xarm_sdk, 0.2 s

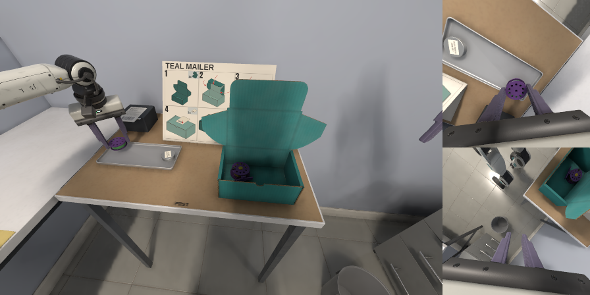R 465 -358 236, 0 0 -100, 83 55 0, 30. L 554 468 53, 13 12 -98, -68 74 0, 56. Head 10 41. Camera 153 14 437, 74 13 -66, 17 -99 0
right.set_servo_cartesian([465.2, -357.9, 236.1, -179.8, 0.1, 123.5])
right.set_gripper_position(197)
left.set_servo_cartesian([553.6, 467.9, 52.7, -179.9, 10.3, -137.4])
left.set_gripper_position(374)
head.move(9.7, 41.4)

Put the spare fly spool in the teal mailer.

right.set_servo_cartesian([465.1, -358.1, 236.0, -179.8, 0.1, 123.5])
left.set_servo_cartesian([543.3, 427.6, 73.7, -180.1, 9.9, -140.4])
left.set_gripper_position(334)
